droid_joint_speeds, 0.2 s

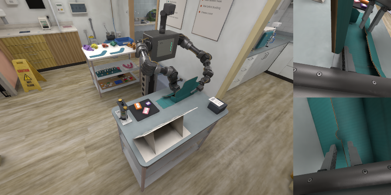R joints 85 27 -108 110 -51 -13 77, 477 -86 869, 10 35 -93, 99 0 11, 26. L joints 62 33 -86 80 -29 29 47, 556 54 880, 0 -91 -41, -100 -1 2, 2. Torso joints 759. Base. Camera 1120 -905 1659, -61 43 -66, 54 84 4

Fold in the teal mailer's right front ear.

[0.00, 0.00, 0.00, 0.00, 0.00, 0.00, 0.00, 0.77, 0.00, 0.00, 0.00, 0.00, 0.00, 0.00, 0.00, 1.00, 0.000, 0.000, 0.000, 0.00]
